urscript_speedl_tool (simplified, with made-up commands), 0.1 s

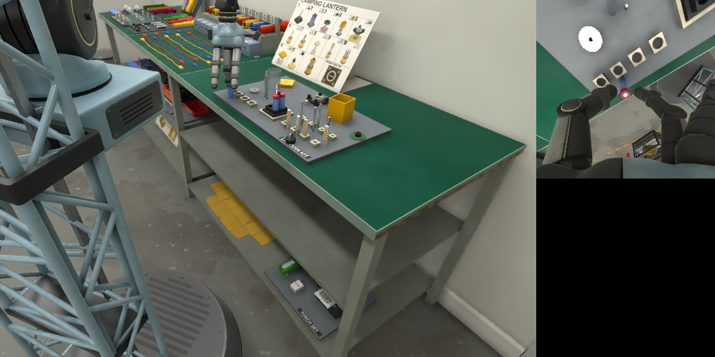R -120 405 1106, 0 100 -8, -4 -8 -100, 28, tips 0 -27 176, 30 126 155, 0 25 178, -30 126 155. Camera 1288, 1 60 80, 100 -2 0

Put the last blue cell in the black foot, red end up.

speedl(in_tool([0.000, 0.000, 0.000, 0.00, 0.00, 0.00]), a=5)
rq_move(227)
set_thumb([0.000, 0.057, 0.000])
set_index([0.000, 0.000, 0.000])
set_middle([0.000, -0.133, -0.032])
set_ring([0.000, 0.000, 0.000])
